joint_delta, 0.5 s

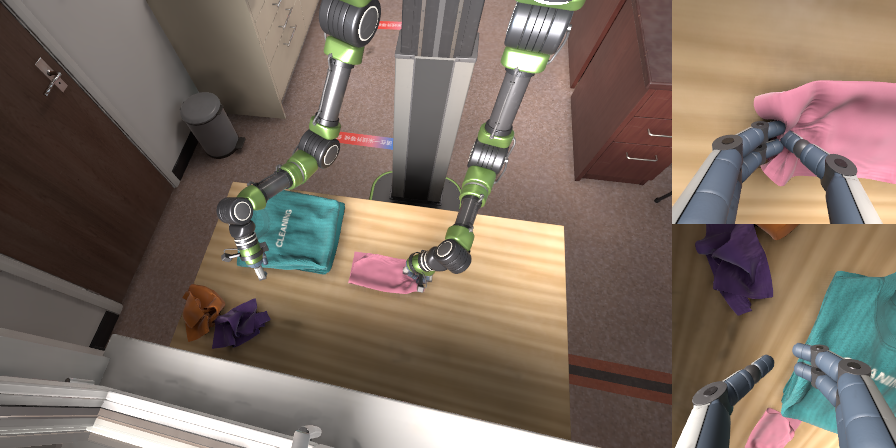R joints 26 26 86 34 -84 128, 635 -422 945, 7 0 -100, -86 -50 -6, 20, tips 0 -19 145, 12 18 147, -12 18 147. L joints -12 12 82 42 -85 101, 531 41 797, 0 -6 -100, -1 -100 6, 0, tips 0 5 145, 12 -6 146, -12 -7 146. Torso joints 648. Base. Camera 951 5 2022, -41 -19 -89, -21 97 -11

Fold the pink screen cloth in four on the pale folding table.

R500500500500500500501t500500500i500500500m500501500 L483503523470486538500t500470480i500523488m500522488 B500500500
